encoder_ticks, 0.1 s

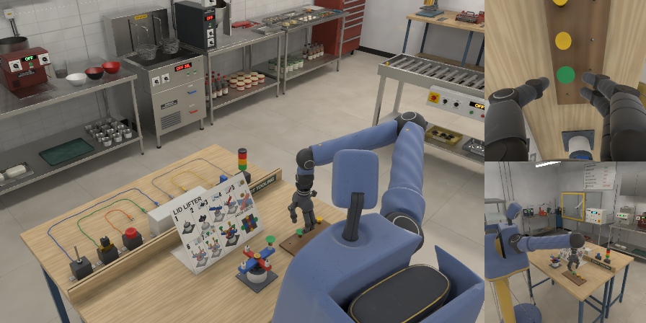R joints 114 54 -125 123 -70 3 -27, 620 -333 90, 0 0 -100, -100 -5 0, 58, tips 0 -41 177, 15 39 178, -15 40 178. Torso joints 729. Base. Camera -508 672 1372, 72 -44 -53, -53 -85 -1
3341,2662,627,3452,1255,2078,1740,58,0,-41,177,15,39,178,-15,40,178,729,0,0,2048

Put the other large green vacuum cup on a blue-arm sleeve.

3327,2665,623,3444,1262,2063,1731,58,0,-40,177,15,39,178,-15,40,178,729,0,0,2048
